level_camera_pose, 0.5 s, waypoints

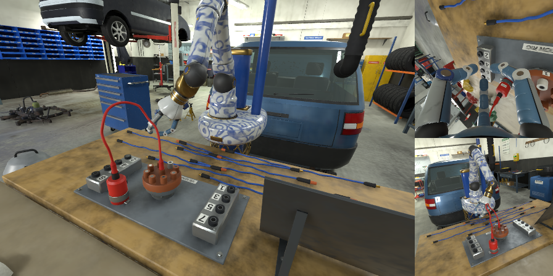R -185 250 648, -59 79 13, 39 43 -82, 27, tips 0 -21 146, 19 11 146, -19 11 146. Base. Camera 432, 1 39 92, 100 -3 0
R454563412441579513539543418027t500500500i500500500m500500500 B500500500

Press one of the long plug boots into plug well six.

R444590432430563535553578467027
